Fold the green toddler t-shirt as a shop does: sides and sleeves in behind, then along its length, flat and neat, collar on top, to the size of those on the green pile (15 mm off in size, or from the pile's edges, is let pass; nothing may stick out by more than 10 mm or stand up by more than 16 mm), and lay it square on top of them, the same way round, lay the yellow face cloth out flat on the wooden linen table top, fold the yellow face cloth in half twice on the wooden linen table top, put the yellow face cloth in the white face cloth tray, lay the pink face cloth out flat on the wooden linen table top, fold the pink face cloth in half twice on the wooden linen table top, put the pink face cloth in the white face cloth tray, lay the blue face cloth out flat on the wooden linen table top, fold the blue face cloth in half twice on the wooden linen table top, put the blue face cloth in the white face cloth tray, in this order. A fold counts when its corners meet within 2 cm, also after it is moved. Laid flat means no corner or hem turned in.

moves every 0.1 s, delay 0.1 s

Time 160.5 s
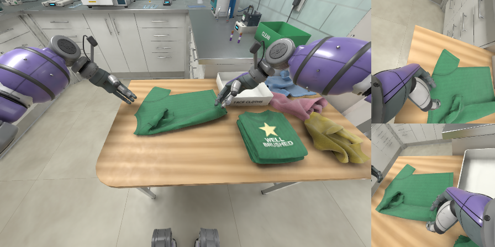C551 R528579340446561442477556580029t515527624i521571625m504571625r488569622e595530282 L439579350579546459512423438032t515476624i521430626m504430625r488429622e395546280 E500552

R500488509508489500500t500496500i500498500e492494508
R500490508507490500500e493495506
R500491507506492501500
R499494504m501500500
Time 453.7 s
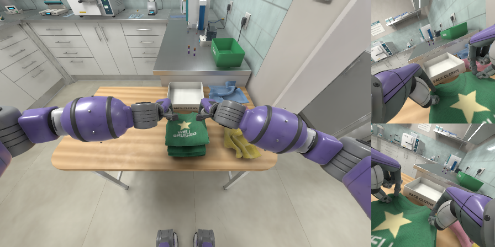C551 R511604345477595520498479598000t516540622i517553623m507544570r490540562e589565275 L478604346522595521503521402004t515467624i516440625m506456574r490460566e399549285 E500552

Rt500498501i500502501m500500497r500501498 Lt500498500
hold
Rm500500501r500501500
Ri499501501m500500502r500500502
R500497501t499498501i499502501m500500503r500500503 L500497501
R501491502m500500503r500499503 L499491502
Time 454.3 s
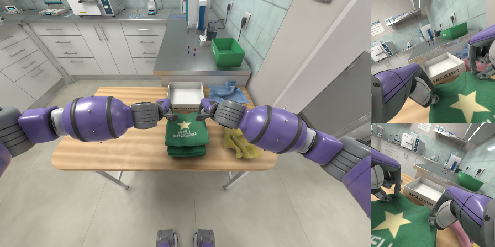C551 R511604345477595520498479598000t515538623i516556625m507544569r490541561e589565275 L478604346522595520503520402003t515466624i516440625m506456574r490460566e399549285 E500552

R501485503 L499486503t499500500e498489502
R502484504498500500500t500497500i500503500m500500502r500499504 L499485503499500500500
R502486504496500500500t500496500i499505500m500500502 L498486504496500500500t500502500i500499500
R502489505493500500500m500500502 L498488505493500500500
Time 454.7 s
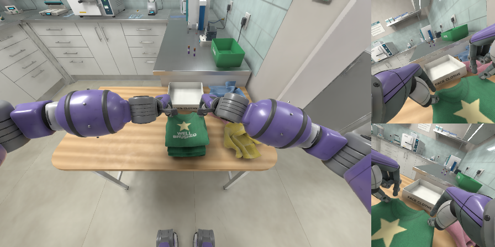C551 R511599346477596518498481598000t515535624i516558625m507544571r490540565e590563277 L478599347522596520503519402003t515466624i516440625m506456574r490460566e398546285 E500552

R501489505492500500500t500497500m500500502 L498488505492500500500t500502500i499498500
R501489506491500500500i500502500 L499488505491501500500
R502490506490500499500t500498500i500502500 L499489505490500500500t500502500i499498500
R502490506489500499500 L499490505489500500500
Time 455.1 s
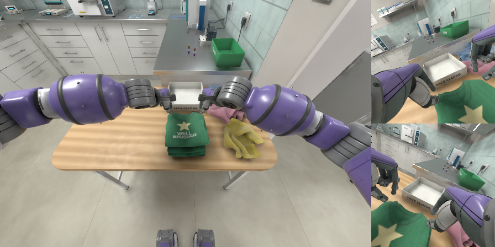C551 R512594348477597505498494600006t515532624i516562625m507544574r490540566e588558281 L477594349522597506502506400006t515468624i515438625m506456574r490460566e399540288 E500552

R502491506489500500500t500498500 L499491505489500500500t500502500i500498500
R501492505490500500500 L499492505490501499500
R501494505490500500500i499502500 L499494504490500499500t500501500i500498500
R501495505491500500500 L498495504491500500500t500501500
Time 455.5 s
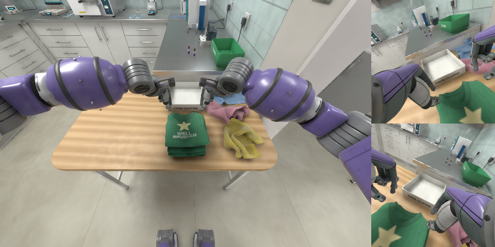C551 R512591349478597493498507600008t515530624i515563625m507544574r490540566e586555285 L477591350523597494502493400009t515470624i515437625m506456574r490460566e401537289 E500552

R502497505491500500500t501499500i500502500 L499496504491500500500t500501500e507491506
R501498504492500499500i500501500 L500498503492500500500
R501498503493500499500t500499500i500501500 L500498503493500500500t500501500i499499500
R500499503494500500500 L500499502494500500500
